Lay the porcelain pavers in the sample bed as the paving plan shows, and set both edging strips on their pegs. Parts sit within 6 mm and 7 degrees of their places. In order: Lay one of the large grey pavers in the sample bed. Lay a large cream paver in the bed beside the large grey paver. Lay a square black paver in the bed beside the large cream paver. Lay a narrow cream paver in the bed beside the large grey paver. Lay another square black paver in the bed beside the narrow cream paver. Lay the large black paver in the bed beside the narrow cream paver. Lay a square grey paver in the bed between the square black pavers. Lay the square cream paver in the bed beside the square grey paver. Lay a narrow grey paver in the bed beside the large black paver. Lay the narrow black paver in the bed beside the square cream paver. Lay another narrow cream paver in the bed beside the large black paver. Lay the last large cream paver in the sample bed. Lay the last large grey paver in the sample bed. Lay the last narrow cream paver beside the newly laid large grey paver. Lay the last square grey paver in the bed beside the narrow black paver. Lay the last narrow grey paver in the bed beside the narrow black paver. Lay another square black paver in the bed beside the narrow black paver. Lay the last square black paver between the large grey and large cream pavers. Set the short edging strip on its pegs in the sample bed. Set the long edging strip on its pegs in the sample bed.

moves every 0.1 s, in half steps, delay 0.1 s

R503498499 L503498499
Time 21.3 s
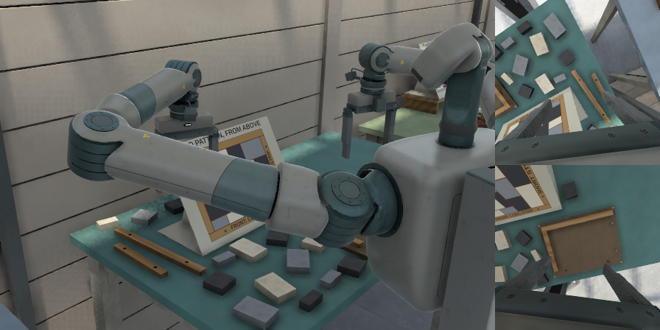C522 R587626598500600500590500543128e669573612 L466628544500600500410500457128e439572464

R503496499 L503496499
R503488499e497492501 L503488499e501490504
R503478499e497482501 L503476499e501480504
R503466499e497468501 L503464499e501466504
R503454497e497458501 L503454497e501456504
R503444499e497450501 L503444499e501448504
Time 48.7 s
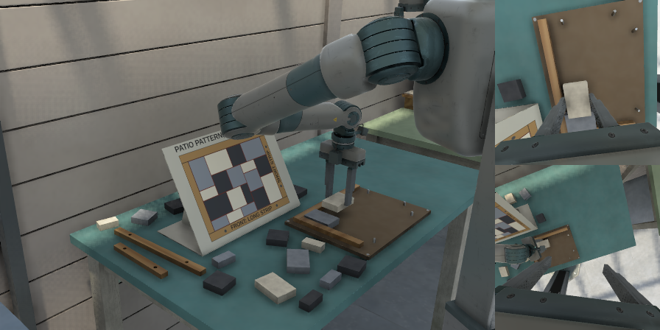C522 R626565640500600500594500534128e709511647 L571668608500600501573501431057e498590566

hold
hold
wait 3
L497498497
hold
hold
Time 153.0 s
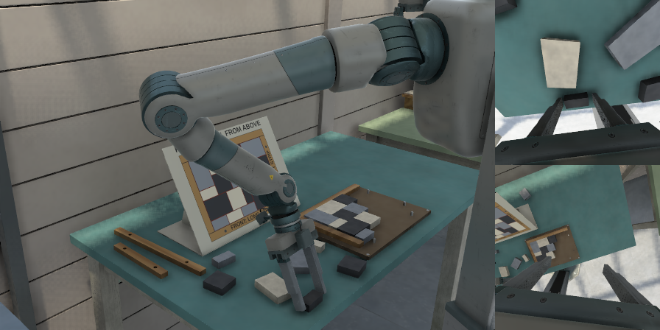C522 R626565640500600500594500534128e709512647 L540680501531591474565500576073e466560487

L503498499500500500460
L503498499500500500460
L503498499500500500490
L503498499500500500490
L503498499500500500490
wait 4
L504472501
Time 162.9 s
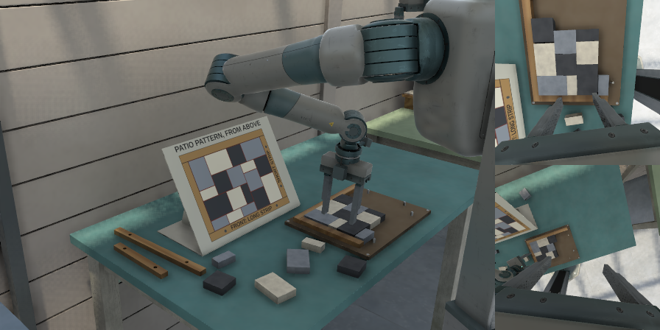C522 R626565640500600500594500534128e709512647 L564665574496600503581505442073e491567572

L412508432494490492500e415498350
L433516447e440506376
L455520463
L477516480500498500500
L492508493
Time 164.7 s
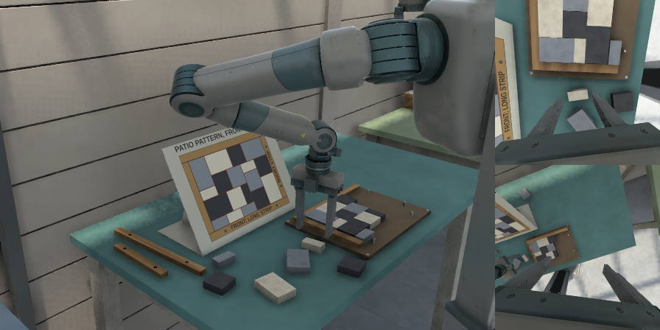C522 R626565640500600500594500534128e709512647 L548669562500600500585500447073e473568542

hold
L503520499
L504540499
L504552499
L502548501
L502534501
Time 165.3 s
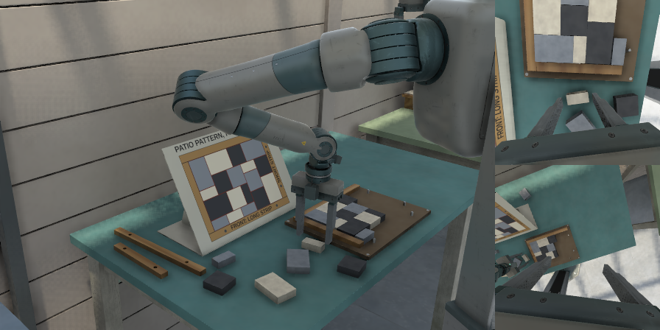C522 R626565640500600500594500534128e709512647 L548675563500600500585500447073e474571542

L503522499
L503510499
hold
hold
hold
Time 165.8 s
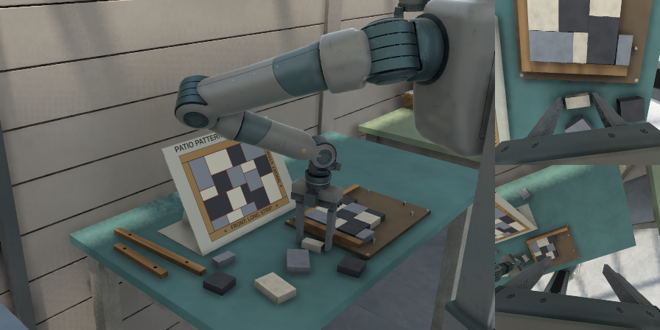C522 R626565640500600500594500534128e709512647 L548679563500600500585500447073e475574542

L501498498500500500460
L501498498500500500460
L501498498500500500460
L501498498500500500490
L501498498500500500490
L503498499500500500490
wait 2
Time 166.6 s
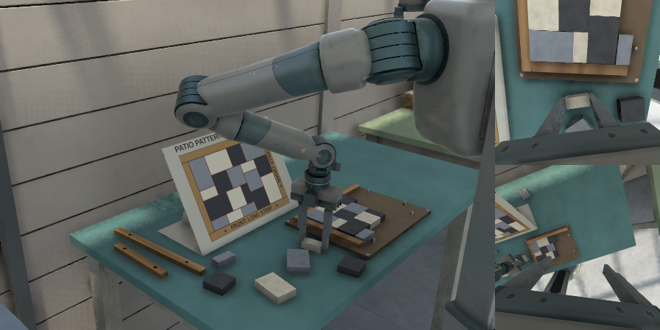C522 R626565640500600500594500534128e709512647 L548679563500600500585500447056e475574542

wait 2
L501474498500498500500e498480508
L503450499500494500500
L511434504500480500500
L523436507500466500500
L538448512499454502500
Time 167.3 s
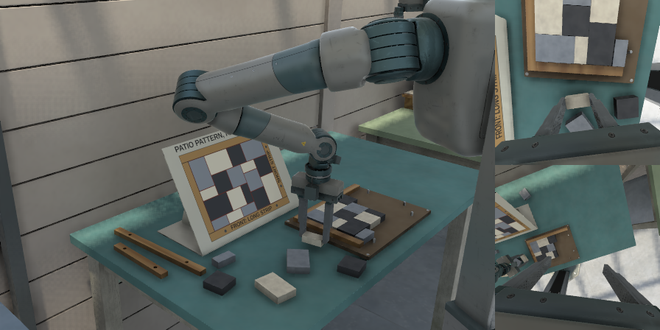C522 R626565640500600500594500534128e709512647 L549673563500600500587500450056e474571542

L551460518499452502500
L560476523500450500500e536530553
L564486524500450500500
L566494525502450501500
L566496525502450501500
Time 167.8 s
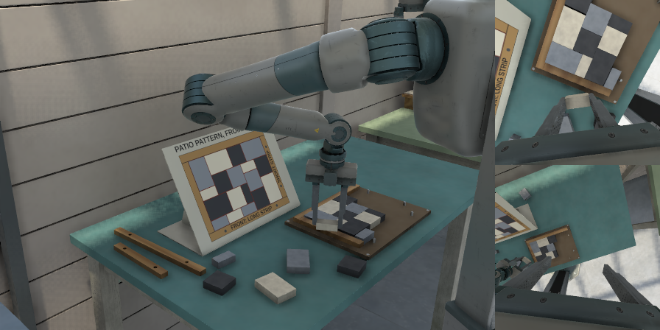C522 R626565640500600500594500534128e709512647 L559665567500600500599500483056e479575550

L566500523501450498500
L566498525501450498500e553544544
L566498525501452498500e553540544
L566498525502452501500
L566498525502452501500
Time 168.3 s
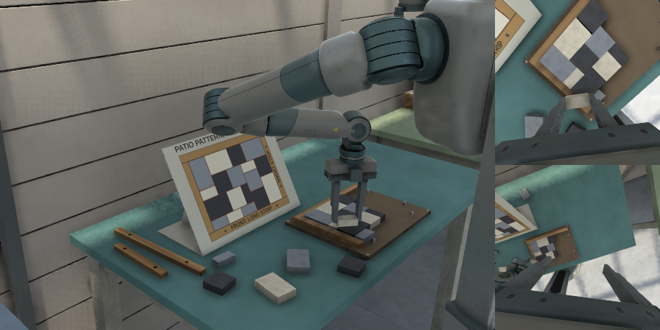C522 R626565640500600500594500534128e709512647 L572665573500600500598500520056e490585560

L566500525500450500500
L566500525500450500500
L566500525500450500500e561542532
L566502525503450499500e562540528
L564506524503452499500
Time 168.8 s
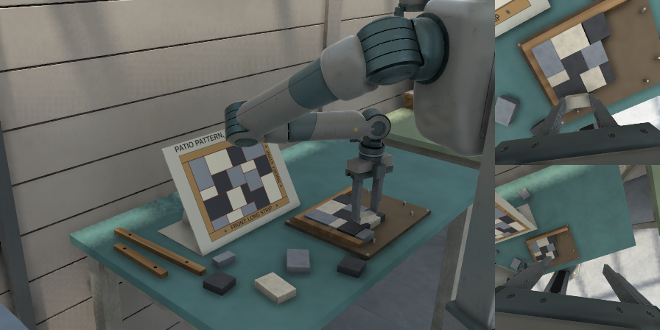C522 R626565640500600500594500534128e709512647 L586665578500600500585501553056e503595567

L554514521502462501500
L543520516500476500500
L527516508
hold
hold
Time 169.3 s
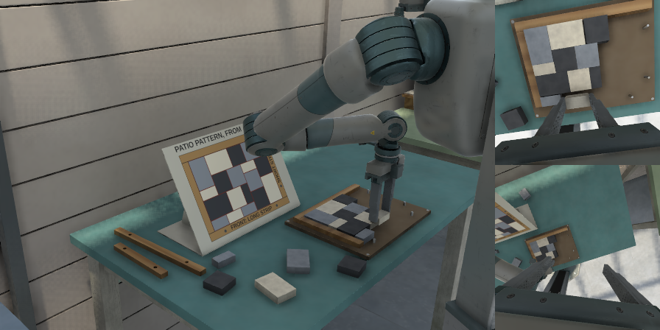C522 R626565640500600500594500534128e709512647 L597668583499600500569500573056e514603570

hold
hold
hold
L501498498500498500500
hold
hold
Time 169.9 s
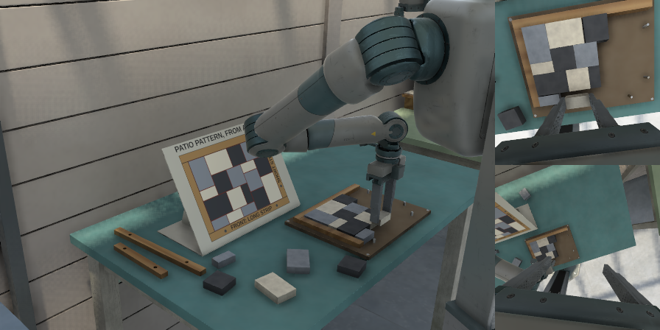C522 R626565640500600500594500534128e709512647 L598669583500600500568500573056e514603570

hold
hold
L499498497
L497498497
hold
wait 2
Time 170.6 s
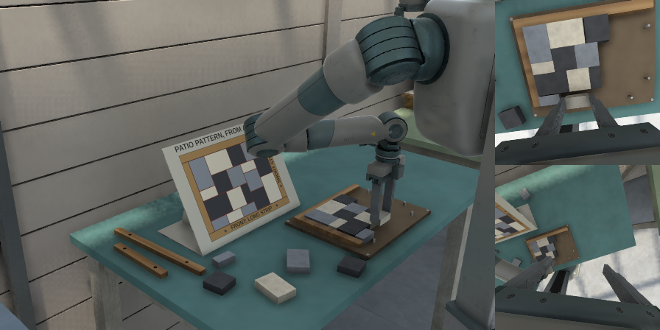C522 R626565640500600500594500534128e709512647 L597669583500600500568500573056e514603570

L497500497
L494502498
L495512496
L497522497
L496530499
L495532503
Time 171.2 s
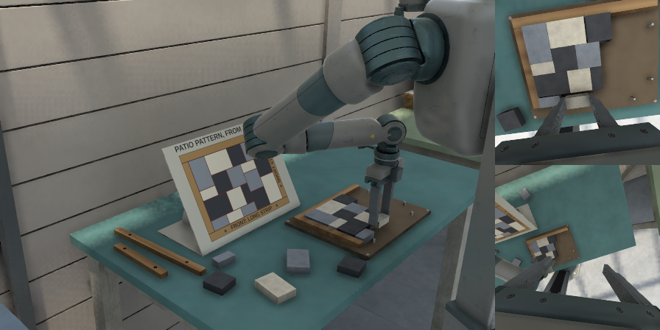C522 R626565640500600500594500534128e709512647 L597671583500600500568500573056e513604569

L495526503
L498520499
hold
L501504498
hold
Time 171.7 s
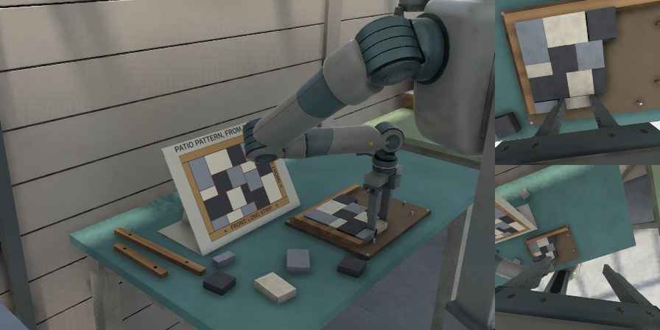C522 R626565640500600500594500534128e709512647 L596676583500600500568500573056e513606567

hold
L501500498500502500510
L501500498500502500506
hold
hold
L499496497497500503500
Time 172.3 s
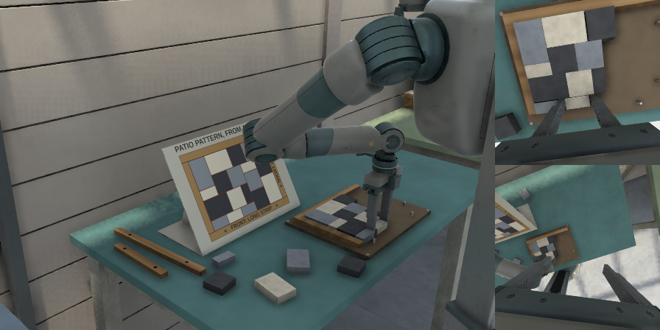C522 R626565640500600500594500534128e709512647 L596676583500600500568500573062e513606567

L499492497488500511500e522490530
L500488500482498517500e538486546
L500484500479498521500
L497486495482500517500
L490490486488500511500
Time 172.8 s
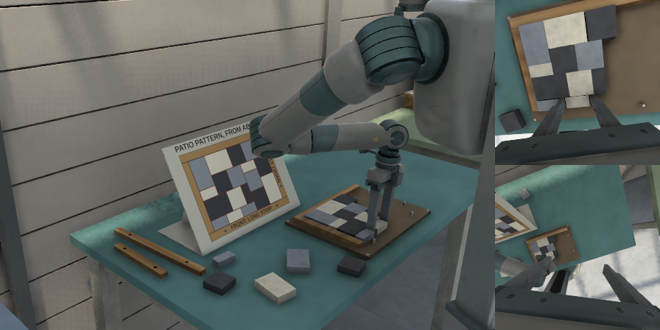C522 R626565640500600500594500534128e709511647 L596675583492599492568512573062e518604573

L484496478
L481498475
L483498480
L489500488
hold
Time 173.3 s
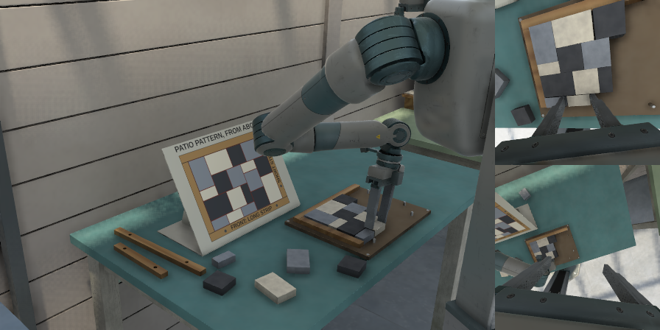C522 R626565640500600500594500534128e709511647 L593674580487598487567518572062e519604573

L499500497
hold
hold
L502474501
L502452501500500500511e499468529
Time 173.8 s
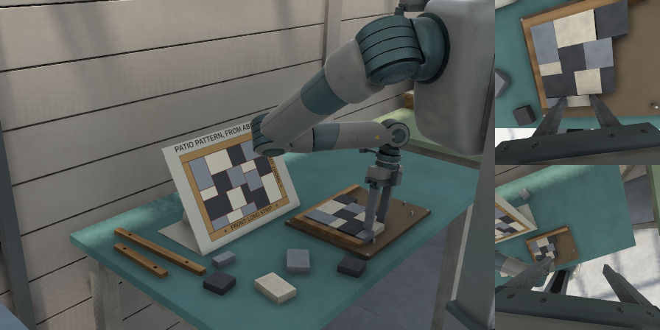C522 R626565640500600500594500534128e709512647 L593674580487598486567519572062e518604573

L490440493e483458526
L469448478501502498500
L437464455499504491500
L410478434498508485500
L391488420498510479500
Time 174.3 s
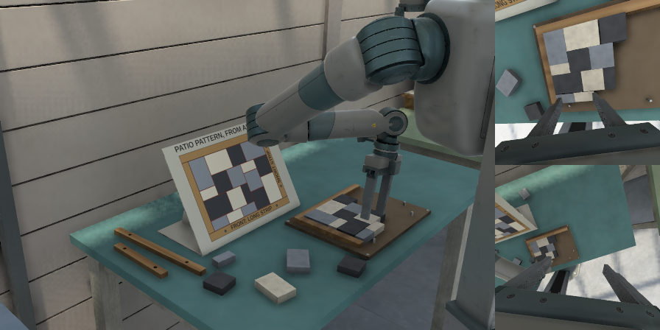C522 R627565640500600500594500534128e709512647 L589664578489598487568517571073e513598574

L387492414499514477500e352448363
L387496414497514476500e359436349
L391498413497514476500e371424338
L392500411495514477500
L395502408496514480500
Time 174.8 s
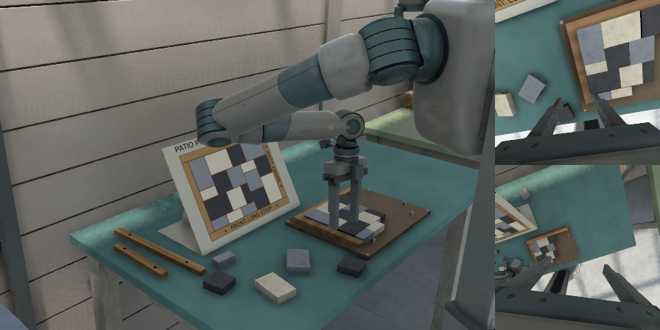C522 R626565640500600500594500534128e709512647 L565663561504599486576506565073e483587545

L398504405
L399506401498504493500
L402506400e462420349
L401504402e472414355
L403504402e485414363
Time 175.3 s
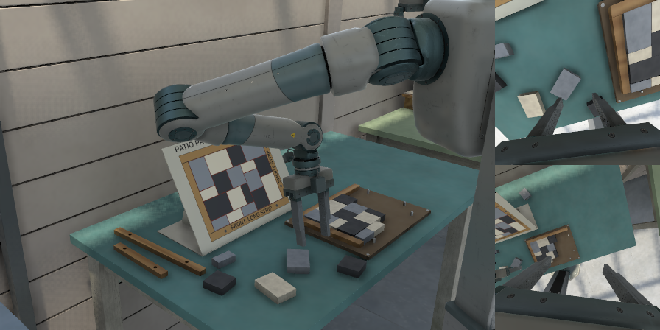C522 R626565639500600500594500534128e709512647 L543664541513598483580500560073e467570509

L404506400e496416367
L411508405
L419510411
L441516433
L462522454
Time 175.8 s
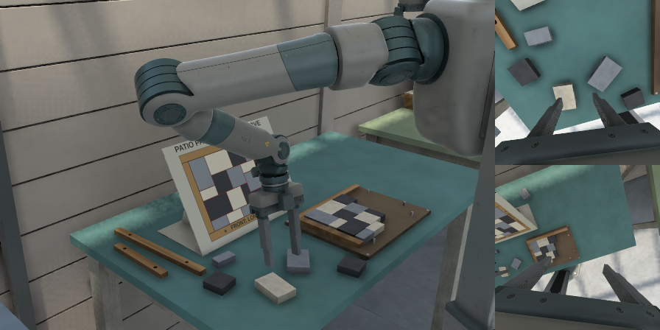C522 R626565639500600500594500534128e709512647 L523666521513598483580500560073e466552481

L484518478
L494510492
hold
hold
hold
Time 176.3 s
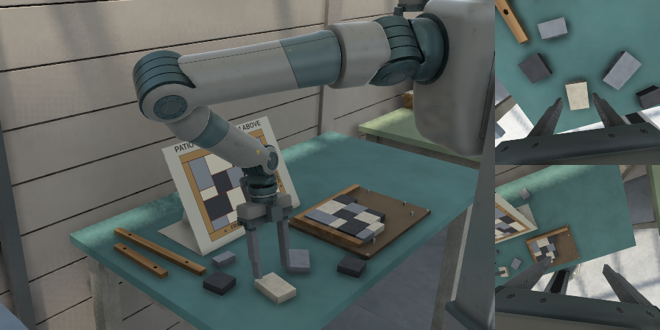C522 R626565640500600500594500534128e709512647 L518669515513598483580500560073e467549477

hold
hold
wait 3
L504498499
L506498500
hold
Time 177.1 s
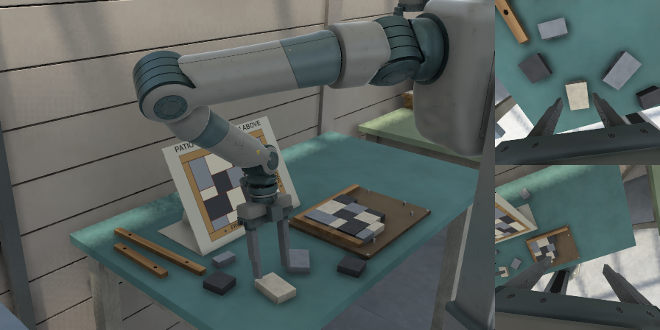C522 R626565640500600500594500534128e709512647 L518669515512598483580500560073e467549477

hold
hold
L504518499
L504538499
L504550499
L503546499
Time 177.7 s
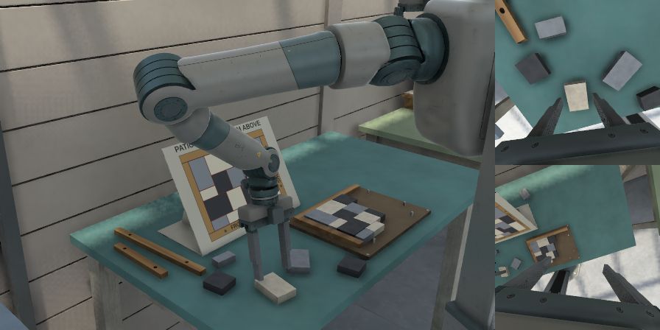C522 R626565639500600500594500534128e709512647 L519672515512598483580500560073e466551478

L503532499
L503520499
L503510499
hold
hold
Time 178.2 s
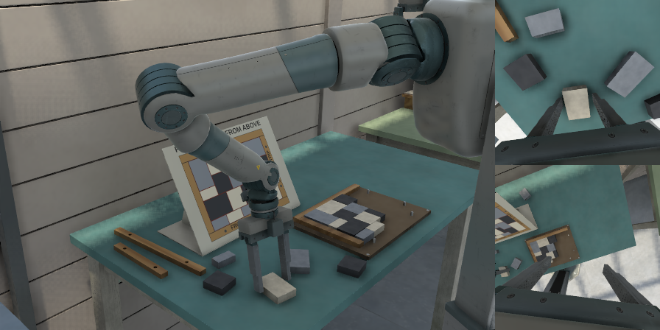C522 R626565640500600500594500534128e709512647 L519679515513598483580500560073e466556482

L503498499
L503498499502500501460
L503498499502500501460
L503498499500500500460
L503498499500500500490
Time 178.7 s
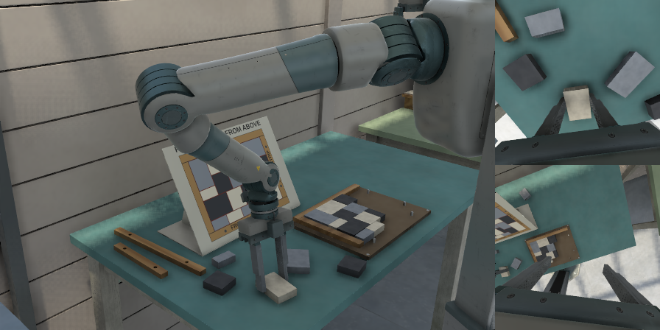C522 R626565640500600500594500534128e709512647 L519679515513598483580500560057e466556482

L503498499500500500490
L503498499500500500490
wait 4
L503472499
L507444504
L523422520500498500500
L546420542
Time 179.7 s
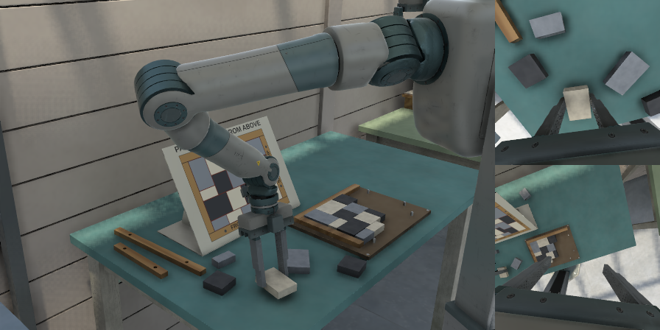C522 R626565640500600500594500534128e709512647 L519674516513598484580500560057e466554480

L571442568500496500500e493532563
L587466588500496500500e492562604
L598488600500494500500e497582635
L602496603e508588647
L602498603500494500500e519586653
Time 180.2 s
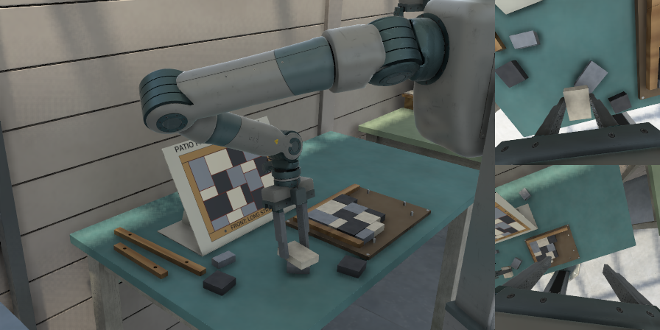C522 R626565640500600500594500534128e709512647 L534665532513598484578500562057e465560493

L602496601e530582652
L604496602503494499500e543576650
L604496602503494499500e550568646
L604496602e559560645
L602498603500496500500e566554643
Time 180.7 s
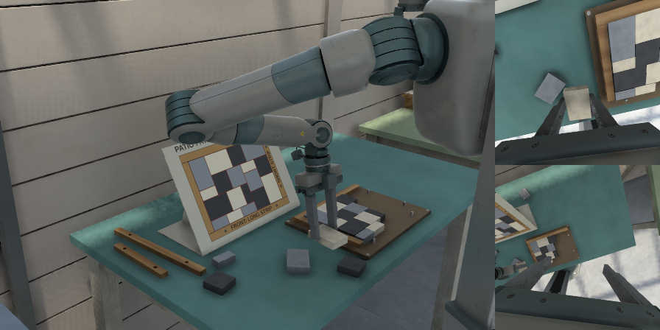C522 R626565640500600500594500534128e709512647 L555665554513598485576500565057e472578525

L602496603500496500500e574546637
L602496603501494498500e579538628
L600496601503494499500e584532619
L600498601503494499500e588526614
L600498601502494501500
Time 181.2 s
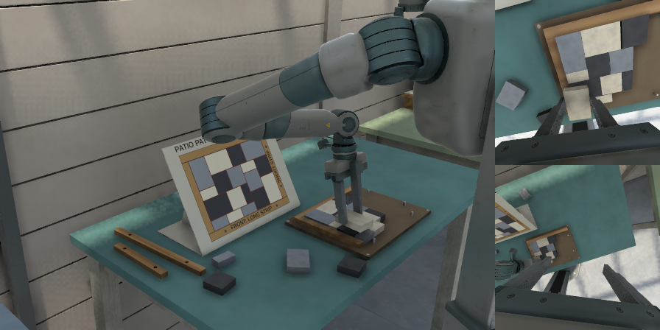C522 R626565640500600500594500534128e709512647 L577665576514598485573500568057e487588553

L600496603
L600496603501494498500
L600496601
L600496601503494499500
L598498600e607500580
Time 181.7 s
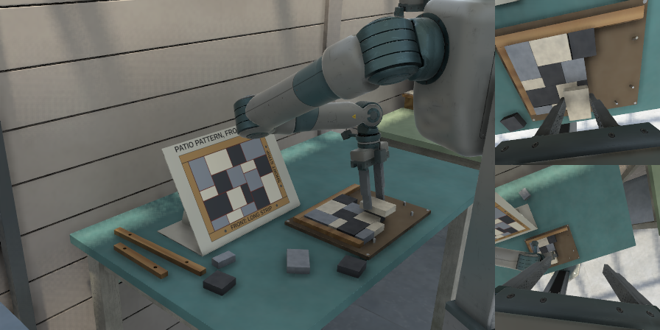C522 R626565640500600500594500534128e709512647 L598665598515598485571500571057e508592574

L593500597502494501500e605496573
L586504588
L567512567
L544518545503498499500
L521516521
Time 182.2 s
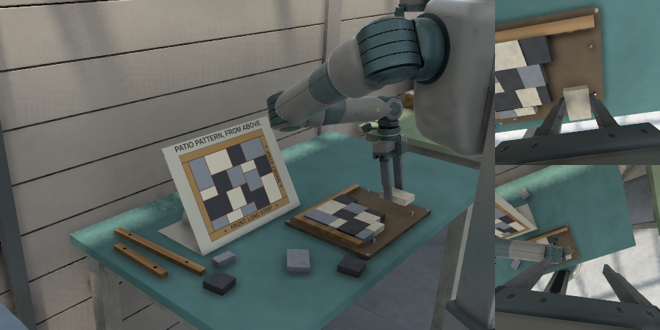C522 R627565640500600500594500534128e709512647 L616667617514598485569501573057e529592589

L506508506
hold
hold
hold
hold
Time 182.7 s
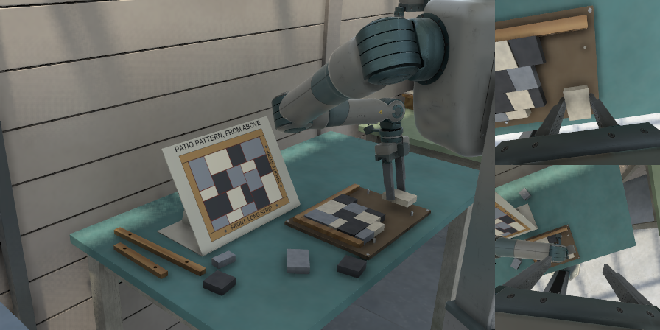C522 R626565640500600500594500534128e709511647 L618669619515598486568500573057e533593590

hold
hold
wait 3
L495496496
hold
hold
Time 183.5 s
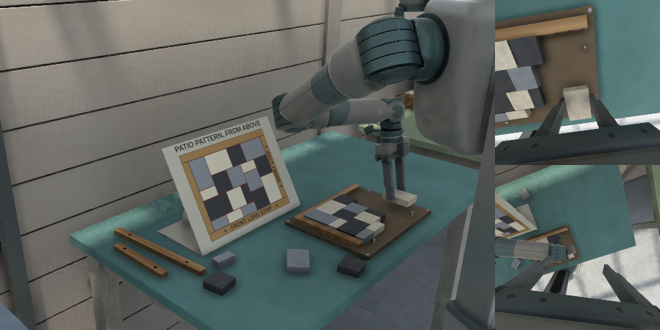C522 R626565640500600500594500534128e709512647 L618669619515598486568500573057e533593590

hold
L495500496
L492502498498498499500
L492512498
L494520498
L494528498
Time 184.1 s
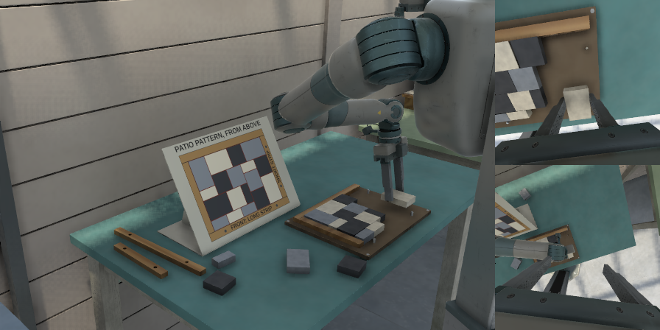C522 R626565640500600500594500534128e709512647 L617670619515598486568500574057e532594589

L496528501
L496526501
L498520499
hold
hold
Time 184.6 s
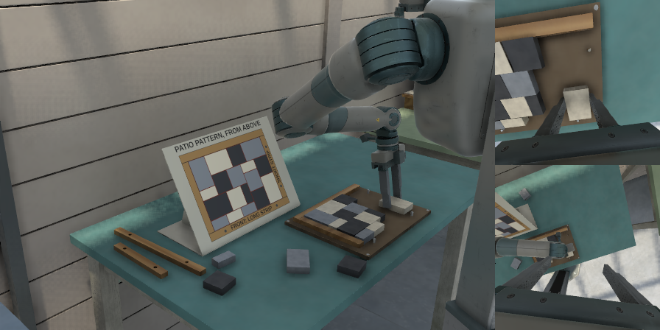C522 R626565640500600500594500534128e709512647 L616676619515598486568500574057e533596588

hold
L499500497502500501510
L499500497502500501505
hold
L499498497500500500500
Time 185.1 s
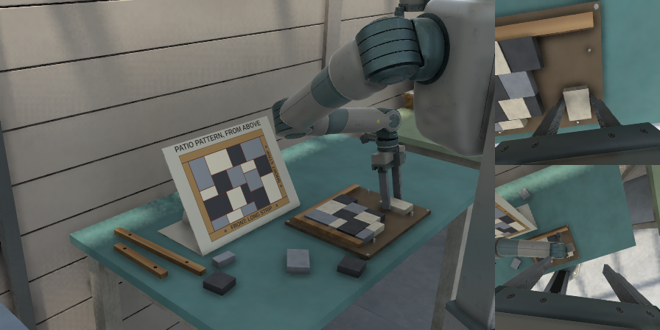C522 R626565640500600500594500534128e709512647 L616676619515598486568500574062e533597587

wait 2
L499474497500502500500
L495448494500506500500
L483426482500512500500
L464422461500518500511
L438442438500524500500
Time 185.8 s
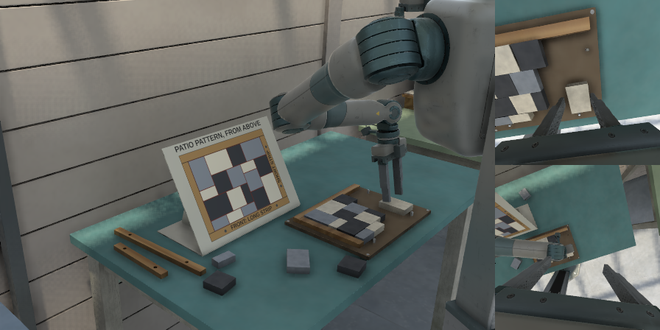C522 R626565640500600500594500534128e709512647 L615668618514598486571500571062e531594589

L417466417500528500500
L404488407498530499500
L401498402498532499500e406482445
L401502402498530499500
L401504402497530501500
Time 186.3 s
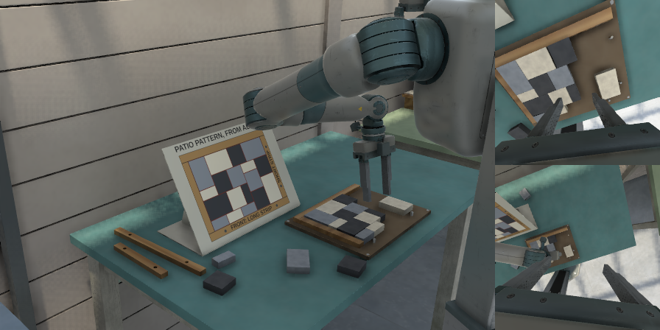C522 R626565640500600500594500534128e709512647 L597663601512598483584499555073e513589581

L401504402497530501500
L401504402497532501500
L400504404500532500500
L401504402500530500500e421472418
L401504402500530500500e423468413
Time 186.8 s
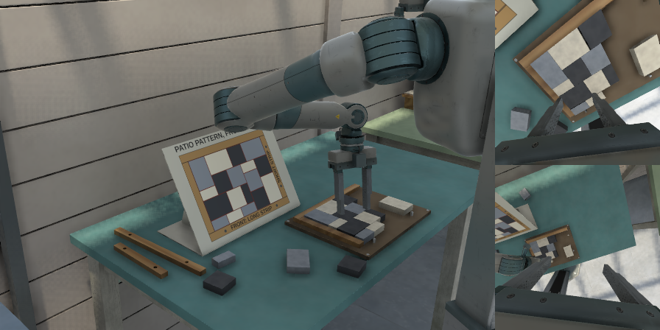C522 R626565640500600500594500534128e709512647 L576664581507598481594500534073e495585566

L403502402497530501500e427466412
L402502404497530501500e431466405
L402502404497530501500e435462400
L400504404499530502500e438458392
L402504404500530500500e444456386
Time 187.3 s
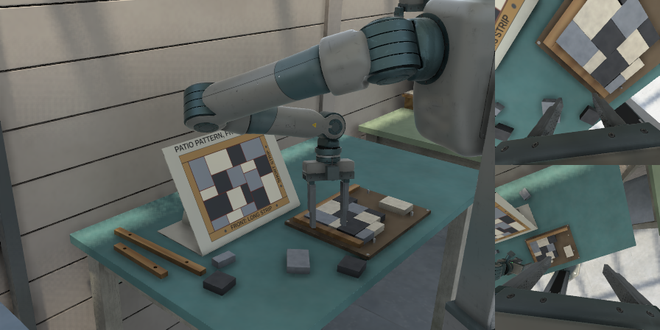C522 R626565640500600500594500534128e709512647 L555665561503598480599500513073e479578546

L409508408500528500500e451458388
L419512418500526500500e461462398
L438518436499518502500
L457522457499512502500
L478516476
